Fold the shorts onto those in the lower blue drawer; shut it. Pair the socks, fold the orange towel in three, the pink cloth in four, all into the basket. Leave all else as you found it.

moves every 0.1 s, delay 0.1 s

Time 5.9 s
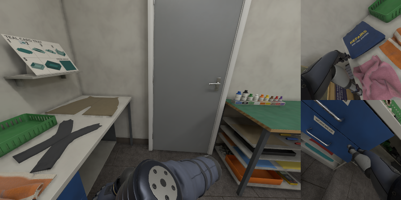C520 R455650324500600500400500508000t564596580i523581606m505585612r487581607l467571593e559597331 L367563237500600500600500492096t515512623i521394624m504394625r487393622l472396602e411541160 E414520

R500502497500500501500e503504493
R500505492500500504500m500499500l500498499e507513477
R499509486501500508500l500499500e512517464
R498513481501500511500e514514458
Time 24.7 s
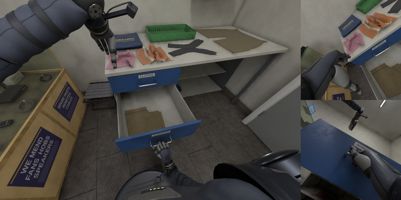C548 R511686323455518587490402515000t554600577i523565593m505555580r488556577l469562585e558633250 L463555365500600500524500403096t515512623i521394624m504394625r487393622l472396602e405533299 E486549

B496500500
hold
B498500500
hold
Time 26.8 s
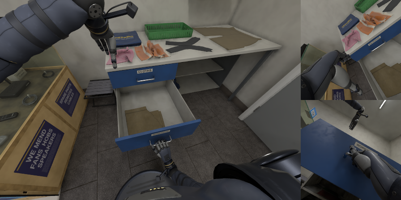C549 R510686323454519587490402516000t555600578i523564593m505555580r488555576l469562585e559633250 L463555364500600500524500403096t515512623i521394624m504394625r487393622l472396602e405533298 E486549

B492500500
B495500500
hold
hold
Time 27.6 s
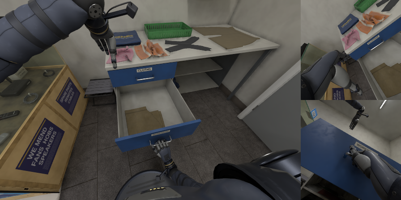C549 R510686324454520587489402517000t556599578i523565594m505556583r488556580l469563586e559633249 L463555365500600500524500403096t515512623i521394624m504394625r487393622l472396602e405533298 E486549

Rt507497501i500513508m500525522r499520520l499505504
Ri500510505r499513509
Rm500511505r499508503l500501501
Rm500509503
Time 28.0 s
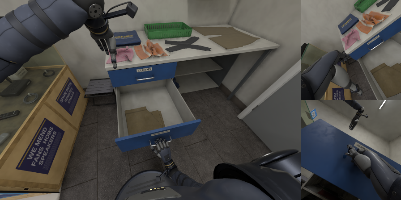C549 R510686323454519587490402516000t565596580i523579604m505579609r487575604l468568591e559633249 L463555365500600500524500403096t515512623i521394624m504394625r487393622l472396602e405533298 E486549

Rm499509504r500502501
Rm499509503
Rm499509503
hold
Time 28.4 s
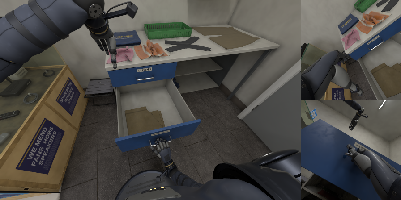C549 R511686323455519587490402516000t565596580i523580605m505583610r487578606l468569591e559633249 L463555365500600500524500403096t515512623i521394624m504394625r487393622l472396602e405533298 E486549

Rm500508503
hold
Rm500507503
Rm500507503
hold
Re497500498
Re493500495
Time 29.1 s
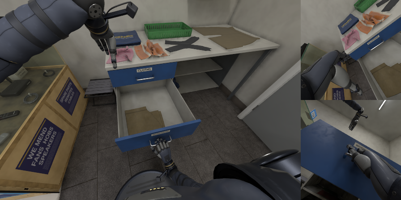C549 R511686323455518587490402516000t565596580i523580605m505585611r487578606l468569591e558633249 L463555365500600500524500403096t515512623i521394624m504394625r487393622l472396602e405533298 E486549

Rm499506503e491500495
Re491500495
R498496504 L499500500t500494501i500506501m500507500r500507500l500505503
R499489504m500506503e503498483 L496500498t500489501i500512501m500512500r500512500l500509505
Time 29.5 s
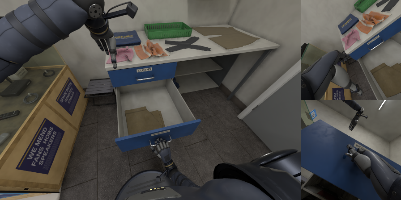C549 R510685323455518587490402516000t565596580i523580605m504584611r487578606l468569591e555633246 L463555364500600500524500403096t515510624i521396625m504396625r488395622l472397603e405533298 E486549

R500480503 L493499496501500500500t500488501i500514501m500512500r500512500l500509504
R501471499498500499500 L490499495t500488500i500511500m500512500r500512500l501510504
R504465492496501498500e515487452 L488499494501500500500t500488500i500511500m500512500r500512500l501508503
R510464484492502497500e515479442 L487499494501500501500t500493500i500503500m500502500r500506500
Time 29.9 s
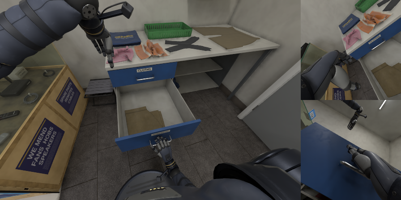C549 R511674321455522587489402519000t565596580i523580605m505589614r487578606l468569591e560629230 L459555362500600501524501403066t515494624i521413626m504412625r488412622l473409609e401533296 E486549

R513464482489503497500m500498499 L487499493502500501500t500499500m500501500r500501500
R511460490490504497500m500495497 L486499492t500494500i500503500m500502500r500502500l500503500
R509457500493505497500m500495498 L486499493501500500500t501479498i500512499m500508499
R507457506494504497500m500497499 L487499494501500500500t500498500i500503500m500503500
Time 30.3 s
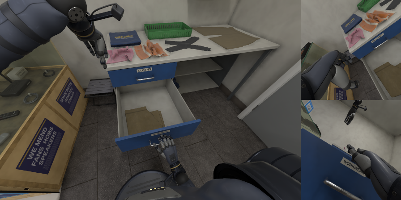C549 R516657317462537585485407534000t565596580i523580605m505586612r487578606l468569591e565619209 L453554359499600503524504403051t516484624i521419625m504416625r488416622l473414610e395534292 E486549

R506457507494504497500 L487499493502500500500i500498500
R506456508495505498500 L488499493
R505457510494505498500 L486498493501500501500
R503459515492505497500 L483498492501500501500
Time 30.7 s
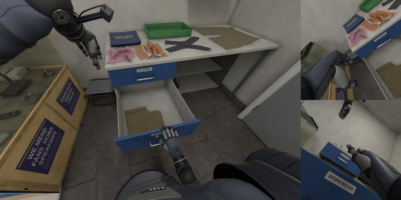C549 R519639320469547583484412544000t565596580i523580605m505584611r487578606l468569591e566612201 L447554357499600506524506403056t515488624i521417625m504417625r488416622l473414609e390536288 E486549

R500464521492505496500 L483498491502500501500t500501500
R497473530492504497500 L484499491
R494481537493503498500 L485499492501500500500
R493486540493503498500e489528539 L487499494501500500500
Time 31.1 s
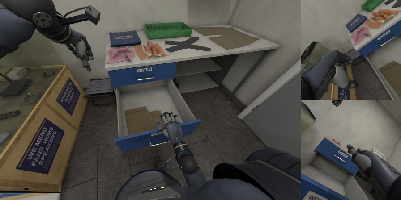C549 R518626335477559577483419557000t565596580i523580605m505584611r487578606l468569591e561618207 L439553352498600509524509403057t515489624i521417625m504417625r488416622l473414609e384537282 E486549

R492487541493503498500e495528547 L488499494501500501500e490499488
R492487541493502498500e500526554 L489499494502500501500
R491485539493502498500e502522559 L488498494
R491480537491502497500e508518567 L486499493501500500500
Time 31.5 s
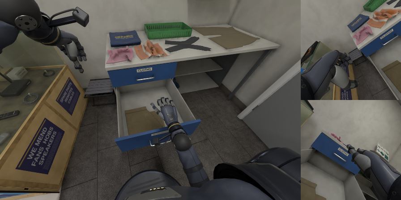C549 R514620353482568571483427566000t565596580i523580605m505584611r487578606l468569591e560630231 L433552350497599511524511404057t515489624i521417625m504417625r488416622l473414609e380537277 E486549

R491475534490502497500e514512577 L484499492501500500500
R491469529489501497500e517503584 L485498492502500500500
R492465525488501497500e510494585 L486498493
R492462521488500497500e499487580 L487499493501500501500
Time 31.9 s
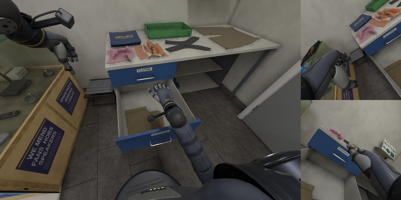C549 R511606365486580558482440578000t565596580i523580605m505584611r487578606l468569591e566632267 L427552347497599513524514404057t515489624i521417625m504417625r488416622l473414609e375539271 E486549

R492461518488499497500e492480576 L487499493501500501500
R493459515488499497500e483476569 L487499493501500500500
R494458512489500497500e480470563 L487499493501500500500
R494457507490500497500e486464559 L486499492502500500500
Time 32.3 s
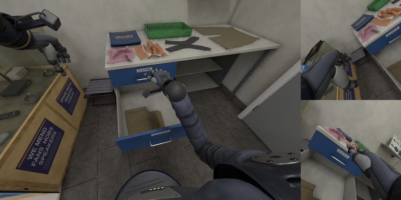C549 R508590371489589545479454586000t565596580i523580605m505584611r487578606l468569591e560621298 L422551344496599515524515404057t515489624i521417625m504417625r488416622l473414609e372540265 E486549

R495456503490500497500e489459554 L486498492
R497456501490500498500e490456548 L485498492501500501500
R498457499491500498500e487457540 L486499493502500501500
R498458497492500498500e492454536 L486499493
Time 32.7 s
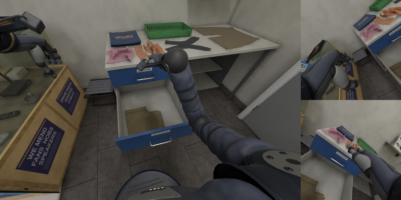C549 R506569370493595530477469592000t565596580i523580605m505584611r487578606l468569591e555602319 L414551341496598518523519405057t515489624i521417625m504417625r488416622l473414609e369541259 E486549

R497458495493499498500e522438538 L486498493501500500500
R499461493494500498500e544427534 L488498493501500500500
R502466493495501499500e539433522 L491498494501500501500
R502474493496500500500e524451511 L492499495501500501500
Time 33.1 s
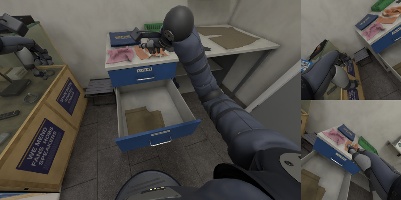C549 R506553367496597522477478595000t565596580i523580605m505584611r487578606l468569591e567573333 L409550338495598520523520405057t515489624i521417625m504417625r488416622l473414609e366542253 E486549

R500482494497500500500e513469505 L493500497501500500500
R500492497e505485502
R500498500e503497500
hold
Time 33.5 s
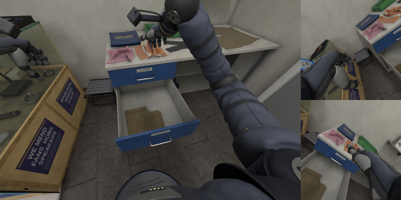C549 R506550366496598520477480595000t565596580i523580605m505584611r487578606l468569591e571565334 L408550337495598520523521405057t515489624i521417625m504417625r488416622l473414609e366543251 E486549

hold
hold
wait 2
R500500499
R499499499
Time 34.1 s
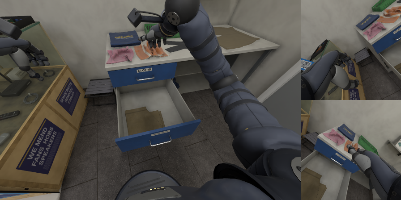C549 R506551366495598520477479595000t565596580i523580605m505584611r487578606l468569591e571565334 L408551337495598520523521405057t515489624i521417625m504417625r488416622l473414609e366543251 E486549

hold
R500500500
hold
Rt504496503i500501504
Rt512474517i499507514m500504504r500502503l500501501
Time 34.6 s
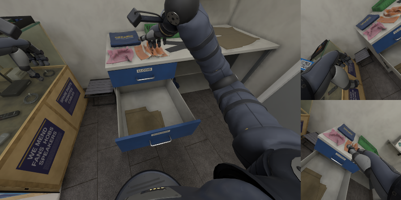C549 R506550366495598520477480595000t568593582i523582608m505585612r487578606l468569591e571565334 L408551337495598520523521405057t515489624i521417625m504417625r488416622l473414609e366543251 E486549

Rt503443535i499518518m500511510r500510510l501507508
Rt472419540i499521513m500518512r501520514l502521514
Rt442419525i499512505m499516508r501523511l503531509
Rt449449508i499502501r501514505l503525501
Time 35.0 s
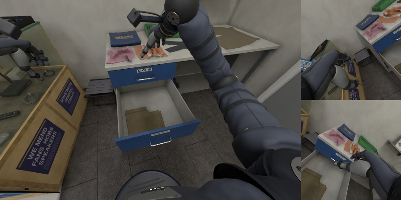C549 R506550366495598520477480595076t545513626i522604625m504603624r487600621l470592605e571565334 L408551337495598520523521405057t515489624i521417625m504417625r488416622l473414609e366543251 E486549

Rt472475498i499502500l502509498
Rt490491497r500503500l501503499
hold
Rt498503501i500498501m500497501r500498500l500501500
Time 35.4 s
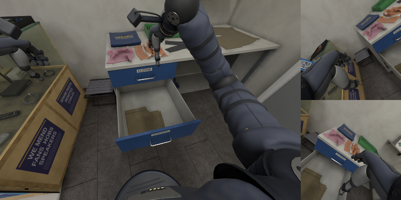C549 R506550366495598520477480595096t515488623i521604625m504606625r487607622l472604602e571565334 L408551337495598520523521405057t515489624i521417625m504417625r488416622l473414609e366543251 E486549

R495503501500499501500t499512502i500490501m500489501r500489500l501493504e502499500
R488508502501497501500t500515501i500489500m500488500r500488500l501492504e504497500
R481513503503496501500i500489500m500489500r500488500l501491504e507496499
R474518504504496501500t500509499i500490499m500489499r500488500l500491503e502498500
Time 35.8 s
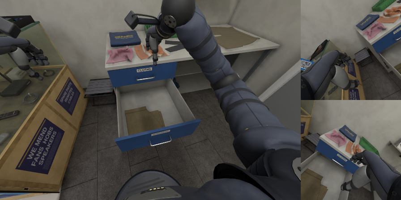C549 R500554367493597523473477593073t515504624i521590626m504592626r488592622l473594607e572564334 L408550338495598520523521405057t515489624i521417625m504417625r488416622l473414609e366543251 E486549

R469521505504495502500t500502500i500498500m500499500r500493500e494508500
R466523507505494502500t500515500i500492500m500495500r500494500l500493501e489515500
R466523506505494502500t500505500i500496500m500495500e488516499
R469523505504494502500t500502500m500495500e488515499
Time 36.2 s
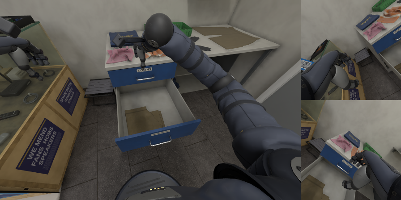C549 R485565370489595528466470589056t515513624i521583625m504585625r488584622l473586609e568568334 L408550337495598520523521405057t515489624i521417625m504417625r488416622l473414609e366543251 E486549

R475518504504495502500m500497500
R481513503503496501500
R489507502502498501500
R496503501
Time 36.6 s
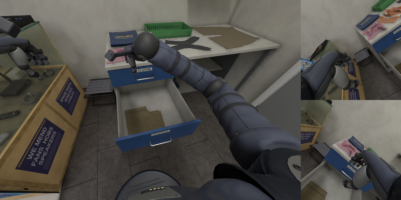C549 R478569372486594531462466586057t515511625i521583625m504583625r488584622l473585609e565572334 L408550337495598520523521405057t515489624i521417625m504417625r488416622l473414609e366543251 E486549

hold
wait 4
R501500499
hold
R501500500
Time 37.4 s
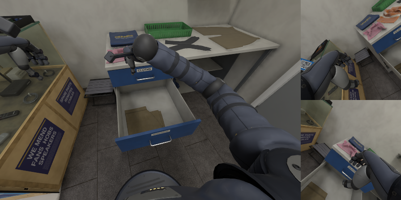C549 R478569372486594531462466586057t515511625i521583625m504583625r488584622l473585609e565572334 L408550337495598520523521405057t515489624i521417625m504417625r488416622l473414609e366543251 E486549

hold
hold
B500500499
B500500495
B500500489
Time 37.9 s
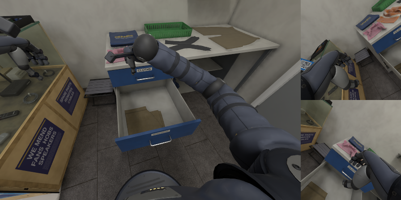C549 R478569372486594531462466586057t515511625i521583625m504583625r488584622l473585609e565572334 L408550337495598520523521405057t515489624i521417625m504417625r488416622l473414609e366543251 E486549

B500500481
B500500473
R501500500 B500500466
B500500461
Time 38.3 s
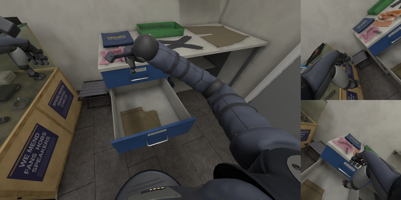C549 R478569372486594531462466586057t515511625i521583625m504583625r488584622l473585609e565572334 L408550337495598520523521405057t515489624i521417625m504417625r488416622l473414609e366543251 E486549

R501500500 L501499500 B500500455
B500500449
L502500501 B500500443
R501500500 B500500438
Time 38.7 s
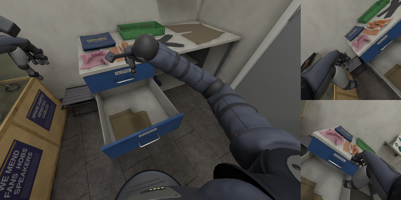C549 R478569372486594531462466586057t515511625i521583625m504583625r488584622l473585609e562572335 L408550338495598520523521405057t515489624i521417625m504417625r488416622l473414609e365543248 E486549

B500500434
R501500500 B500500430
B500500426
R501499500 B500500423
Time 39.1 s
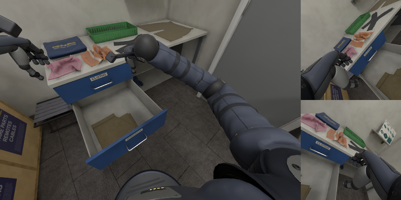C549 R478569372486594531462466586057t515511625i521583625m504583625r488584622l473585609e565572334 L408550338495598520523521405057t515489624i521417625m504417625r488416622l473414609e366543251 E486549

B500500421
B500500420
B500500418
B500500417
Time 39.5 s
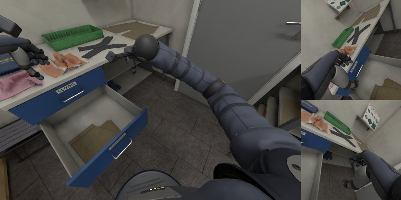C549 R478569372486594531462466586057t515511625i521583625m504583625r488584622l473585609e565572334 L408550338495598520523521405057t515489624i521417625m504417625r488416622l473414609e366543251 E486549

B500500418
B500500419
B500500420
B500500422
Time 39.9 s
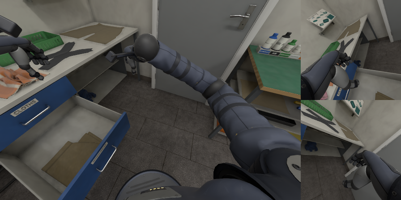C549 R478569372486594531462466586057t515511625i521583625m504583625r488584622l473585609e562572335 L408550338495598520523521405057t515489624i521417625m504417625r488416622l473414609e365543247 E486549

B500500425
B500500428
B500500432
B500500436
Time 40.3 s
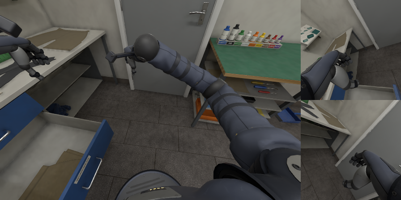C549 R478569372486594531462466586057t515511625i521583625m504583625r488584622l473585609e565572334 L408550338495598520523521405057t515489624i521417625m504417625r488416622l473414609e366543251 E486549

B500500441
B500500446
B500500452
R499500500 B500499458
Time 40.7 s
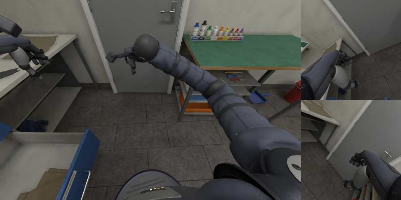C549 R478569372486594531462466586057t515511625i521583625m504583625r488584622l473585609e563572335 L408550338495598520523521405057t515489624i521417625m504417625r488416622l473414609e365543249 E486549

L499500499 B500499465
R499500499 B500499472
B500499478
B500499485
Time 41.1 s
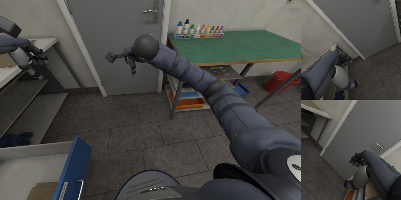C549 R478569372486594531462466586057t515511625i521583625m504583625r488584622l473585609e565572334 L408550338495598520523521405057t515489624i521417625m504417625r488416622l473414609e366543251 E486549

R499500500 L499499499 B500499492
B503499498
B512499500
L500501501 B524500501
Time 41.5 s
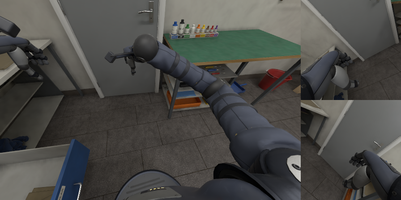C548 R478569372486594532462465586057t515511625i521583625m504583625r488584622l473585609e565572334 L408549338495598521523521405057t515489624i521417625m504417625r488416622l473414609e366543251 E486549

B536500503
B546500503
B554500502
B560500502
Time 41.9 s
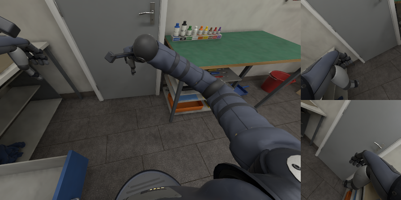C548 R478569372486594531462466586057t515511625i521583625m504583625r488584622l473585609e565572334 L408550337495598520523521405057t515489624i521417625m504417625r488416622l473414609e366543251 E486549

B562500501
B562500501
B559500501
B553500500
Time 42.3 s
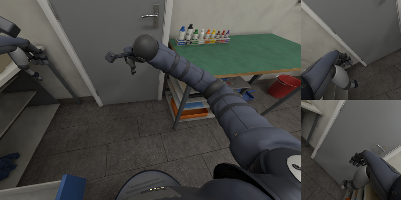C549 R478569372486594531462466586057t515511625i521583625m504583625r488584622l473585609e565572333 L408550337495598520523521405057t515489624i521417625m504417625r488416622l473414609e366543251 E486549

B544500500
B534500500
B523500501
B511500501
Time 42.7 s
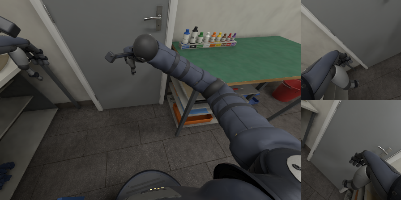C549 R478570372486594531462466586057t515511625i521583625m504583625r488584622l473585609e565572332 L408550337495598520523520405057t515489624i521417625m504417625r488416622l473414609e366543250 E486549

B505500503
B508500507
B516500514
B524501522
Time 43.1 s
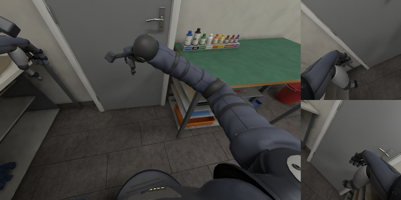C548 R478569372486594532462465586057t515511625i521583625m504583625r488584622l473585609e564572335 L408549338495598521523521405057t515489624i521417625m504417625r488416622l473414609e365543252 E486549

R498502502 L498502503 B531501531
B538502538
L499500499 B544502544
B550503548
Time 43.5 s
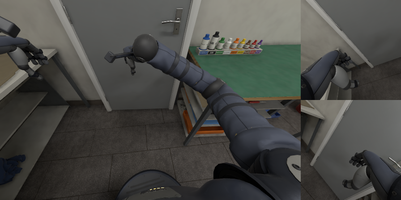C548 R478569372486594531462466586057t515511625i521583625m504583625r488584622l473585609e567572330 L408550337495598520523521405057t515489624i521417625m504417625r488416622l473414609e367543251 E486549

L499501501 B555503552
B559503556
R498500500 B563504560
B566504564
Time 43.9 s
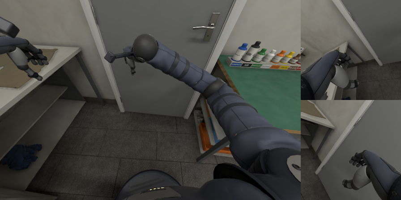C549 R477569372486594531462466586057t515511625i521583625m504583625r488584622l473585609e568572329 L408550337495598520523521405057t515489624i521417625m504417625r488416622l473414609e367543251 E486549

B568505565
B569505566
L499500499 B570505566
B570505565
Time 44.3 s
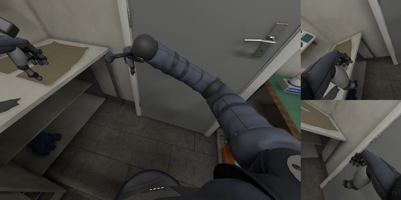C549 R477569372486594531462466586057t515511625i521583625m504583625r488584622l473585609e564572334 L408550337495598520523521405057t515489624i521417625m504417625r488416622l473414609e365543250 E486549

B569505565
B567504562
B564504559
B560504558
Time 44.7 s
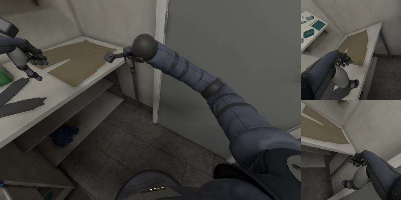C549 R477569372486594531462466586057t515511625i521583625m504583625r488584622l473585609e567572329 L408550337495598520523521405057t515489624i521417625m504417625r488416622l473414609e367543250 E486549

B556504554
L500499499 B552503548
B546503542
R502500500 B540502538
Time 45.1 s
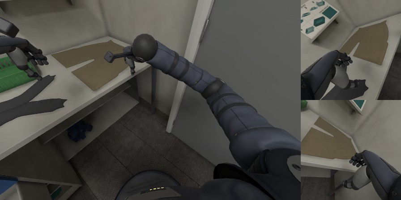C549 R477569372486594531462466586057t515511625i521583625m504583625r488584622l473585609e564572333 L408550337495598520523521405057t515489624i521417625m504417625r488416622l473414609e366543250 E486549

B534502531
B527502524
L501499499 B520501517
R502499499 L502499499 B512501509
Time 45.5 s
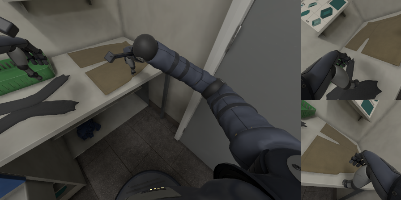C549 R478569372486594531462466586057t515511625i521583625m504583625r488584622l473585609e565572333 L408550337495598520523521405057t515489624i521417625m504417625r488416622l473414609e366543250 E486549

B505501504
hold
hold
hold
